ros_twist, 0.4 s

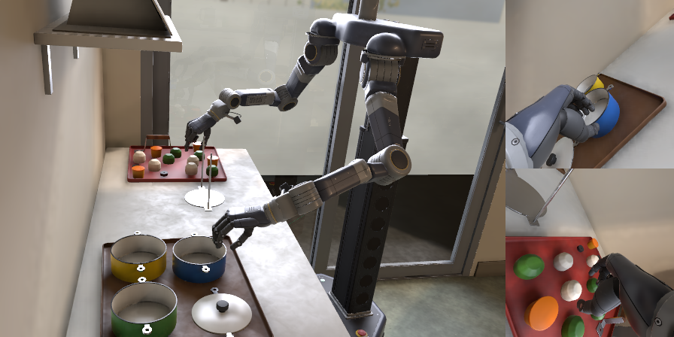R 544 -254 80, 21 -17 -96, 89 44 12, 36, tips 15 11 124, 15 82 125, 6 44 75, -10 40 66, -21 39 59. L 592 442 77, 36 -11 -93, -89 27 -37, 24, tips 15 -27 125, 21 -66 126, 4 -66 125, -12 -67 122, -28 -69 109. Base. Camera 891 1442 706, -31 -88 -37, -95 30 9

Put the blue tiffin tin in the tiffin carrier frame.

right_twist: {linear: {x: 0.000, y: 0.000, z: 0.000}, angular: {x: 0.00, y: 0.00, z: 0.00}}
right_gripper: {position: 0.036}
right_thumb: {thumb_x: 0.000, thumb_y: 0.000, thumb_z: 0.000}
right_index: {index_x: 0.000, index_y: 0.000, index_z: 0.000}
right_middle: {middle_x: 0.000, middle_y: 0.000, middle_z: 0.000}
right_ring: {ring_x: 0.000, ring_y: 0.000, ring_z: 0.000}
right_little: {little_x: 0.000, little_y: 0.000, little_z: 0.000}
left_twist: {linear: {x: 0.000, y: 0.000, z: -0.070}, angular: {x: 0.00, y: 0.00, z: 0.00}}
left_gripper: {position: 0.013}
left_thumb: {thumb_x: 0.000, thumb_y: -0.012, thumb_z: 0.000}
left_index: {index_x: 0.000, index_y: 0.015, index_z: 0.001}
left_middle: {middle_x: 0.000, middle_y: 0.013, middle_z: 0.001}
left_ring: {ring_x: 0.000, ring_y: 0.014, ring_z: 0.000}
left_little: {little_x: 0.000, little_y: 0.014, little_z: 0.000}
cmd_vel: {linear: {x: 0.000, y: 0.000}, angular: {z: 0.000}}
